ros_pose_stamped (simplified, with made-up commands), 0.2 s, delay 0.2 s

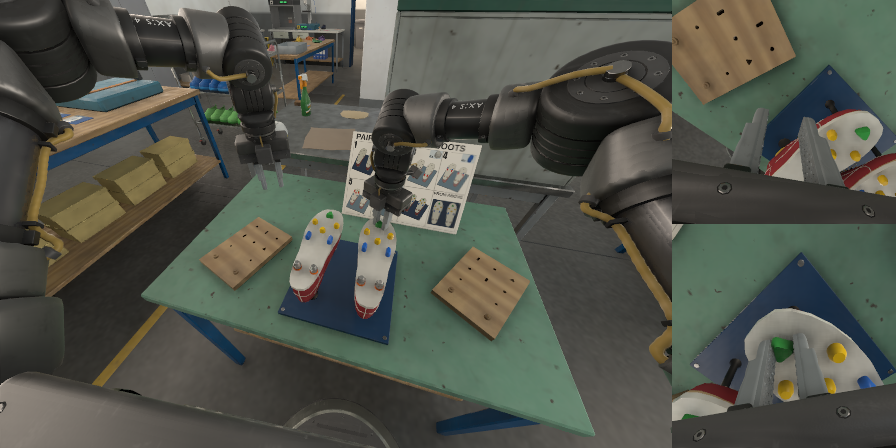R 578 -37 164, 1 0 -100, -59 -81 -1, 19. L 576 252 262, 0 0 -100, 40 -91 0, 30. Base. Camera 128 13 591, 70 12 -70, 16 -99 0
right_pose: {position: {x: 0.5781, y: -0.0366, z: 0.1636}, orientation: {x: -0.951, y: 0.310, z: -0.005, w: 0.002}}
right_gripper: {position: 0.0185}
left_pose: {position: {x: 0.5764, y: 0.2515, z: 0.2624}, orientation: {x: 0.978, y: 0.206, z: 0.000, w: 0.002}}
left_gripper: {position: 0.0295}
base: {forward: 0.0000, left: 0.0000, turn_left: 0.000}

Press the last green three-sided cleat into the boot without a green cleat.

right_pose: {position: {x: 0.5773, y: -0.0357, z: 0.1644}, orientation: {x: -0.951, y: 0.309, z: -0.001, w: 0.001}}
right_gripper: {position: 0.0004}
left_pose: {position: {x: 0.5782, y: 0.2519, z: 0.2618}, orientation: {x: 0.978, y: 0.206, z: 0.000, w: 0.002}}
